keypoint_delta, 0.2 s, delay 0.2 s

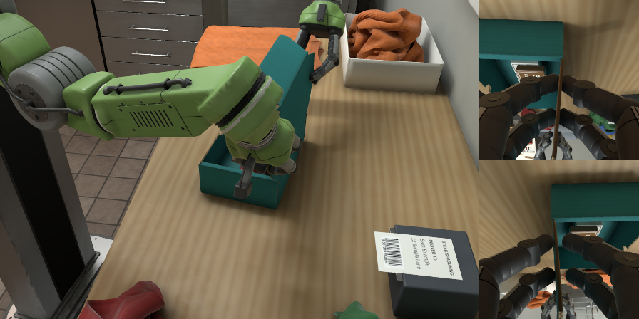R 47 466 587, 19 79 59, -95 0 31, 7, tips 18 -12 147, 18 11 147, -18 13 146, -18 -11 147. L 146 469 860, -21 78 -59, 95 1 -32, 0, tips 18 7 145, 18 -6 146, -18 -8 146, -18 5 146. Base. Camera 613, 0 63 78, 100 0 0

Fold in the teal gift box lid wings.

R495500502501500498512500496t500499500i500494500m500492500r500500499 L495499501507501500506501498t500477486i500534475m500534479r500467476 B500500500
